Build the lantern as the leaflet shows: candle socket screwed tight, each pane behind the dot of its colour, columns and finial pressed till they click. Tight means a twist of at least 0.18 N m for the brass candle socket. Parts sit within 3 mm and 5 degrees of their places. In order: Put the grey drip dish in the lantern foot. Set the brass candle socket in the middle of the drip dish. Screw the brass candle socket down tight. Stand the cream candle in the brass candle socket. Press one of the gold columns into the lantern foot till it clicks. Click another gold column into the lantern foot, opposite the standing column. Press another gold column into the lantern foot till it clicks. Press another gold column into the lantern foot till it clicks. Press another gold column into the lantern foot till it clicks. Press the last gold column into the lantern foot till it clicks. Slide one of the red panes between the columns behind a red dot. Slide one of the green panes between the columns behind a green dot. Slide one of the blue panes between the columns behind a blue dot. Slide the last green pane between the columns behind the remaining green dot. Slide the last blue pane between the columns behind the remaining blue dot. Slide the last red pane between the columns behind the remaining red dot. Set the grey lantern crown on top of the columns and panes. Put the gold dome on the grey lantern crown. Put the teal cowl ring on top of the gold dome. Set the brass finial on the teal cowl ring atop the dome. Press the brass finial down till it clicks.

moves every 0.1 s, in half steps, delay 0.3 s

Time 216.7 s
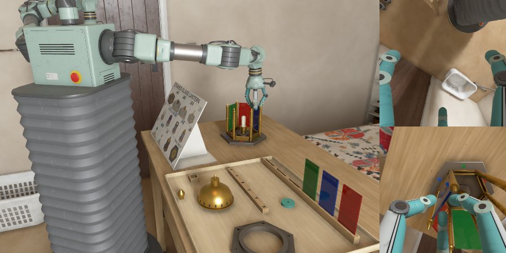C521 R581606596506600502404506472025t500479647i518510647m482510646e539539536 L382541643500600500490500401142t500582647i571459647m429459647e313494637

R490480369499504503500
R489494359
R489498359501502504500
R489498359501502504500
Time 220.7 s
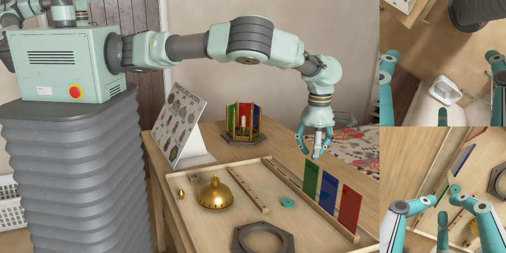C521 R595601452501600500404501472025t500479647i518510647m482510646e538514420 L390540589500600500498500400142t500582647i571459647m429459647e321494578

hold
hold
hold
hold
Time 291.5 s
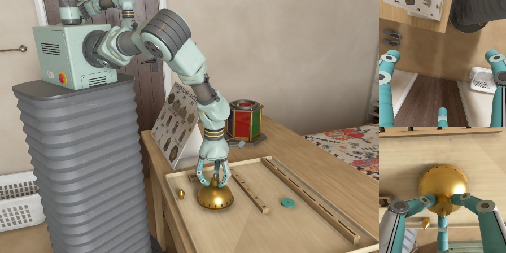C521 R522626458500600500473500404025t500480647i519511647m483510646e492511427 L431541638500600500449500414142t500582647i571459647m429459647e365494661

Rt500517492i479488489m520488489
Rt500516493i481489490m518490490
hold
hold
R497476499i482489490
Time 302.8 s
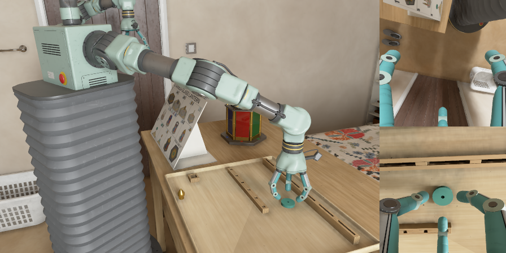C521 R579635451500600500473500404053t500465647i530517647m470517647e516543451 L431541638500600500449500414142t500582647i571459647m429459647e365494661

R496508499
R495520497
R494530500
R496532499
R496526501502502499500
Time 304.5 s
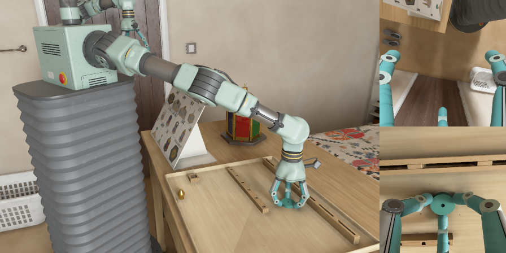C521 R579642451500600501472501404037t500473646i523513645m478513645e517549455 L431541638500600500449500414142t500582647i571459647m429459647e365494661

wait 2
R496480499
R496456501
R495422506
R494396514
R491380532
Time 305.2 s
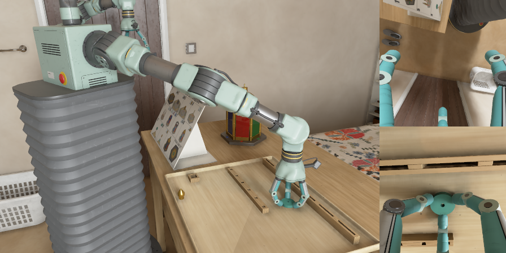C521 R579641451500600501473501404036t500474646i522513645m478513645e516547453 L431541638500600500449500414142t500582647i571459647m429459647e365494661

R491376553
R489386579
R489402600
R486424616
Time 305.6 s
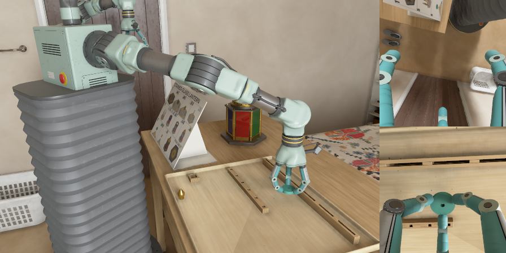C521 R578625454500600501472501404036t500474646i522513645m478513645e514534446 L431541638500600500449500414142t500582647i571459647m429459647e365494661

R486438624
R484448631
R485450633
R483452633
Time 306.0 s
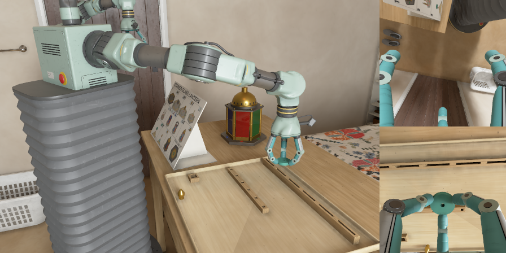C521 R577610470500600501472501404036t500474646i522513645m478513645e514531446 L431541638500600500449500414142t500582647i571459647m429459647e365494661

R483452633
R483454633m509496497
R486454634
R485454633
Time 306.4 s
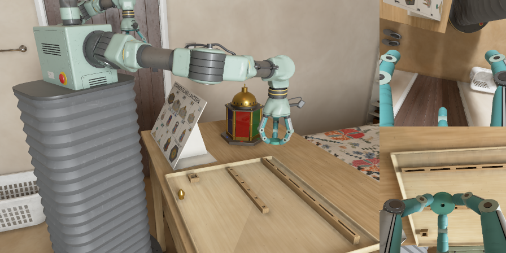C521 R575602492500600501472501404036t500474646i522513645m478513645e518534452 L431541638500600500449500414142t500582647i571459647m429459647e365494661

R485452633e542506594
R483452633
R483452633
R483452633
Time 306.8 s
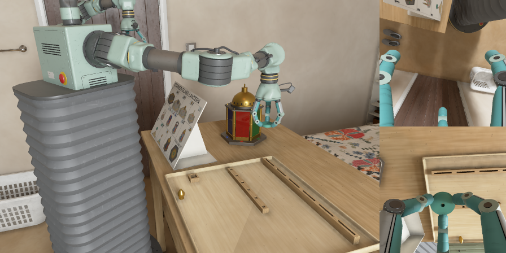C521 R573595515500600501472501404036t500474646i523513645m478513646e524537465 L431541638500600500449500414142t500582647i571459647m429459647e365494661

R485452633
R483452633
R485452633
R483454633
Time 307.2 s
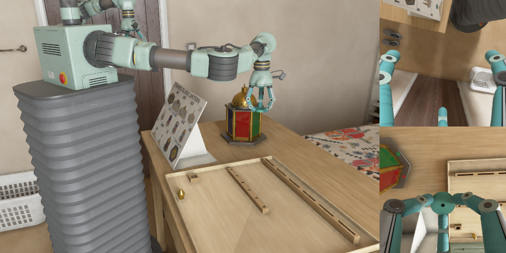C521 R571588537500600501472501404036t500474646i523513645m479513646e530536482 L431541638500600500449500414142t500582647i571459647m429459647e365494661

R483454633
R483454633
R482452631501500497500
R484454631
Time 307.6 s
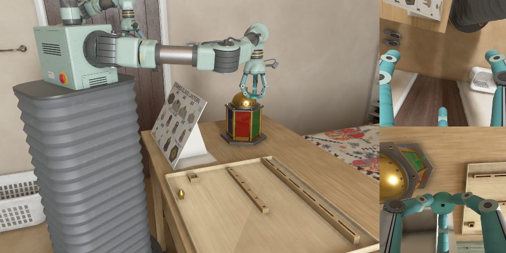C521 R569581556500600501472500404036t500474646i523513645m479513646e532533496 L431541638500600500449500414142t500582647i571459647m429459647e365494661

R484460622
R488480594i491496497m508495497
R490500562
R494510527
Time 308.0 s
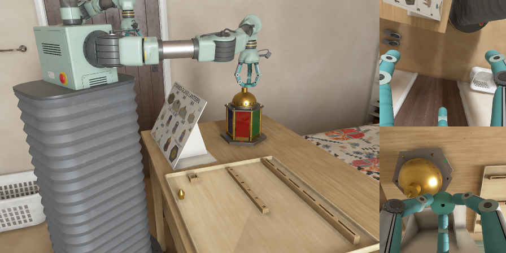C521 R567573581500600501472501404036t500474646i523513645m479513646e530526524 L431541638500600500449500414142t500582647i571459647m429459647e365494661

hold
hold
hold
hold
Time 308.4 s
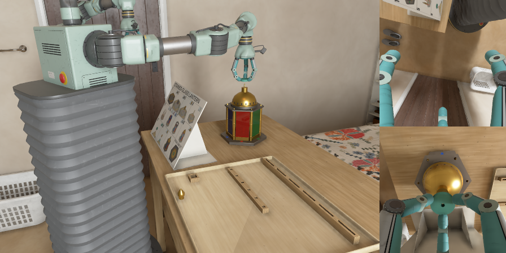C521 R565573592500600501472501404036t500474646i522513646m478513646e527525532 L430541638500600500449500414142t500582647i571459647m429459647e365494661

hold
hold
hold
hold
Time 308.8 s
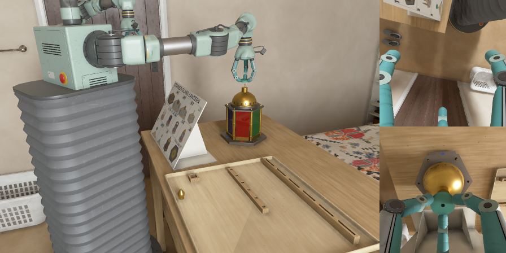C521 R566573592501600501472501404036t500474646i522513646m478513646e527526532 L431541638500600500449500414142t500582647i571459647m429459647e365494661

hold
R498506494500498500500
R498512492
R498514492
R496506495
hold
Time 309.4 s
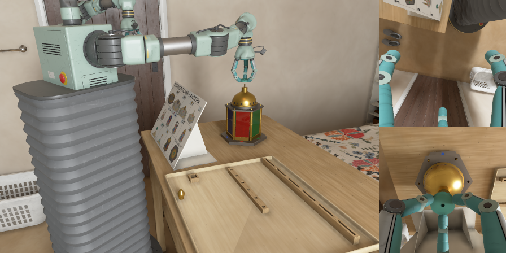C521 R566574592501600501473501404036t500474646i522513646m478513646e527526532 L431541638500600500449500414142t500582647i571459647m429459647e365494661

hold
R496500499
R496504499
R496508499
R497512499
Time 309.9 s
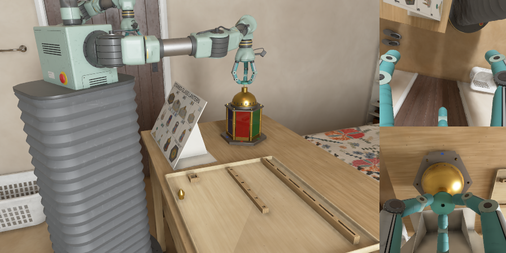C521 R566576591501600501473501404036t500474646i522513646m478513646e527527531 L431541638500600500449500414142t500582647i571459647m429459647e365494661

R497514499
R497516499
R495514497
R495512497
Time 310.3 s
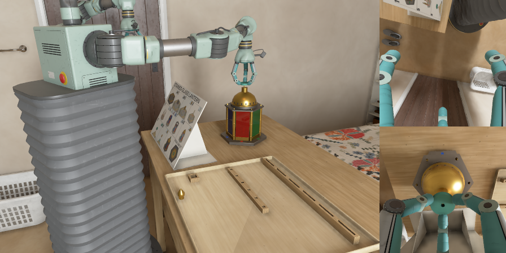C521 R566577592501600501473501404036t500474646i522513646m478513646e527528532 L431541638500600500449500414142t500582647i571459647m429459647e365494661

hold
hold
hold
Rt500503499i496497498m505498498
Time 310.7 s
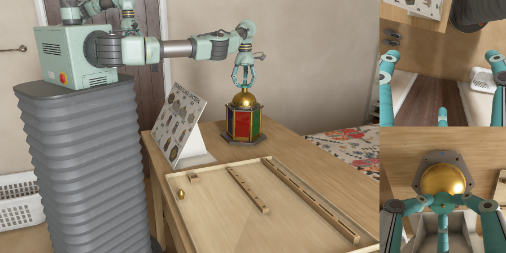C521 R566580592501600501473501404036t500474646i522513646m478513646e527530531 L431541638500600500449500414142t500582647i571459647m429459647e365494661

Rt500501500i499500500m501500500
Rt500498500i501501500m499501500
Rt500497500i502502500m497501500
Rt500496500i503502500m496502500
Rt500495500i505503500m495503500
Rt500496500m495503500
Ri503501501m497502501
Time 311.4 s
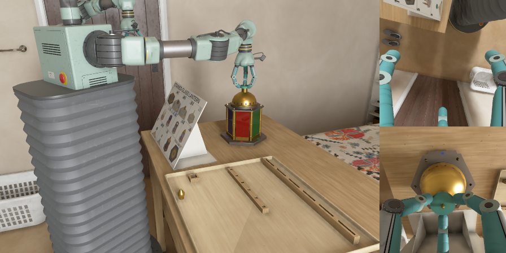C521 R565581592501600501473501404041t500471646i524515646m476514646e527530531 L431541638500600500449500414142t500582647i571459647m429459647e365494661

Rt500498501m498501501
Ri501500501
Rt500499500
hold
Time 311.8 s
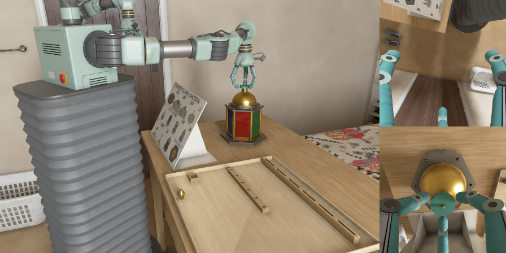C521 R566581592501600501473501404053t500466646i529517647m470517647e527530531 L431541638500600500449500414142t500582647i571459647m429459647e365494661

hold
R497478497
R497460490500502500500
R491452463500508500500
R484464430500514500500t500504500i496498500m504498500
R478492396500518500500t500511500i495497500m509494500
R476522377501522502500i495497500m505497500
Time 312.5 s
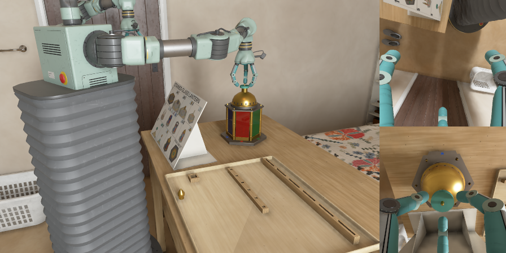C521 R566577591501600501473501404053t500465646i530517647m470517647e527529531 L431541638500600500449500414142t500582647i571459647m429459647e365494661

R474542370501524502500t500505500i495497500m505497500
R473548368499524503500t500502500i495497500m503498500
R474548370498524501500t500503499i495497498m505497498
R474548370499524503500t500501501i498499500m502499500
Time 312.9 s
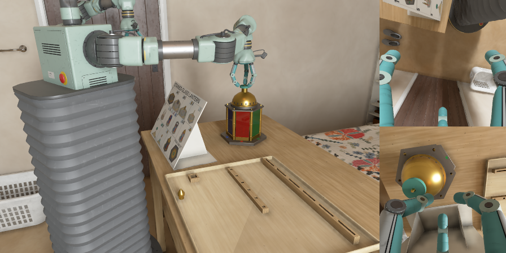C521 R562578572501600501461502408037t500476646i524514647m477513647e532531508 L430541638500600500449500414142t500582647i571459647m429459647e365494661

R472548370501526502500t500500501
R472548370501526502500
R468548372500524500500
R464550373498524501500
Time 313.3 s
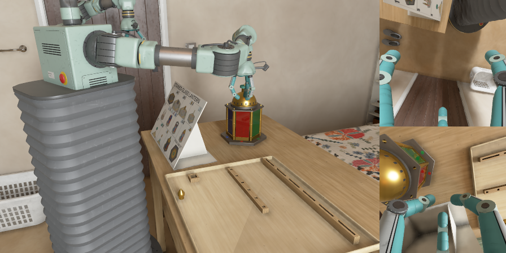C521 R559585553501600501450501413030t500477647i520512646m480511646e531536491 L431541638500600500449500414142t500582647i571459647m429459647e365494661

R457550375498524501500
R449550378499526503500
R440550383500526500500
R433550387500526500500
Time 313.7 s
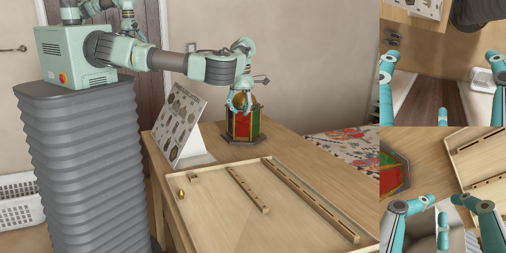C521 R553595529501600500437501423031t500476647i521512647m480512647e524539464 L431541638500600500449500414142t500582647i571459647m429459647e365494661

R424548392500526500500
R419548395501526502500
R413548402501526502500
R406548406501524502500
